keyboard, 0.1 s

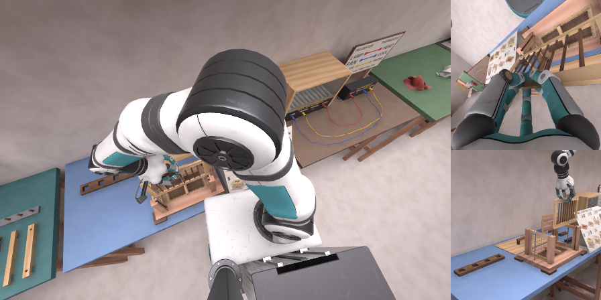R -192 617 251, 43 88 20, -40 -1 91, 15, tips 0 -9 145, 11 -3 147, 10 16 147, -9 17 147, -10 -2 149. Base. Camera 1004, 0 87 50, 100 0 0

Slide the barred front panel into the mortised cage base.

> a1 f1 s4 x15
